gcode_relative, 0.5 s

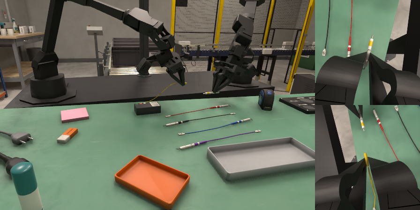R 326 6 83, -3 49 -87, 99 -7 -8, 4. L 338 142 50, 3 -43 -90, -99 9 -7, 5. Camera 968 -283 275, -89 28 -37, 29 96 2

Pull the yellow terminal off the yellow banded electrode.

T1 G91 G1 X12.3 Y-119.9 Z52.7 A0.6 B12.3 C5.3 S0.0
T2 G91 G1 X-11.2 Y-13.0 Z-33.4 A-0.7 B0.8 C-0.4 S0.0
